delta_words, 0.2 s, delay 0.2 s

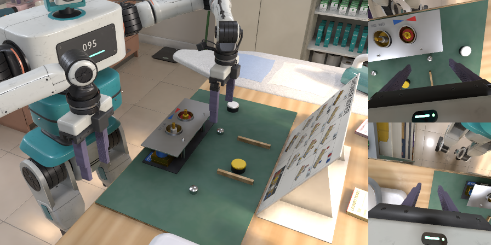R -209 589 658, 0 100 0, 44 0 90, 56. L 124 650 1010, 0 100 0, 44 0 90, 128. Base. Camera 762, 0 57 82, 100 0 0

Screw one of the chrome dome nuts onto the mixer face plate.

R right 0 L right 1 down 33 close 48 B500500500
